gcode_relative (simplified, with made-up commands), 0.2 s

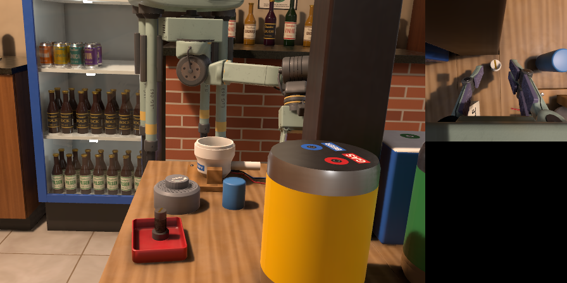R 843 109 90, 41 -12 -91, -28 -96 0, 52. Camera 1733 -359 427, -93 27 -27, 27 96 3

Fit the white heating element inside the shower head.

G91 G1 X6.9 Y-0.9 Z-19.1 A0.0 B0.0 C0.0 S45.7
